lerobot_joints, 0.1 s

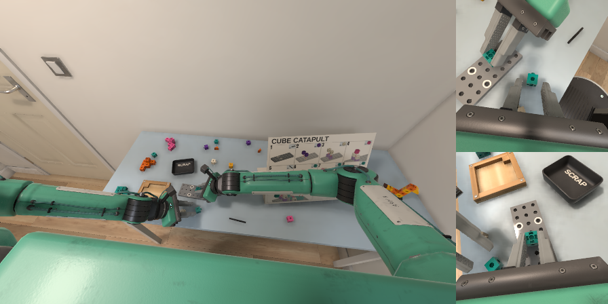R joints 59 15 -100 100 39 -35 23, 451 172 820, 16 70 -70, 98 -21 2, 19. L joints 62 68 -118 130 9 -21 -138, 361 185 823, 33 -61 -72, -89 -45 -3, 32. Torso joints 695. Base. Head 6 50. Camera 131 11 1482, 64 7 -77, 11 -99 0
{"right_j1.pos": 58.7, "right_j2.pos": 15.1, "right_j3.pos": -100.0, "right_j4.pos": 99.8, "right_j5.pos": 39.0, "right_j6.pos": -35.4, "right_j7.pos": 22.8, "right_grip.pos": 17, "left_j1.pos": 62.4, "left_j2.pos": 68.2, "left_j3.pos": -117.7, "left_j4.pos": 130.3, "left_j5.pos": 8.5, "left_j6.pos": -21.3, "left_j7.pos": -138.2, "left_grip.pos": 29, "t1.pos": 695.3, "forward.pos": 0.0, "left.pos": 0.0, "turn_left.pos": 0.0, "pan.pos": 6.2, "tilt.pos": 50.0}

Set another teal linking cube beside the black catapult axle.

{"right_j1.pos": 58.4, "right_j2.pos": 15.0, "right_j3.pos": -100.1, "right_j4.pos": 99.1, "right_j5.pos": 38.8, "right_j6.pos": -34.9, "right_j7.pos": 22.6, "right_grip.pos": 0, "left_j1.pos": 62.4, "left_j2.pos": 68.2, "left_j3.pos": -117.7, "left_j4.pos": 130.3, "left_j5.pos": 8.5, "left_j6.pos": -21.3, "left_j7.pos": -138.1, "left_grip.pos": 29, "t1.pos": 695.3, "forward.pos": 0.0, "left.pos": 0.1, "turn_left.pos": 0.0, "pan.pos": 6.2, "tilt.pos": 50.0}
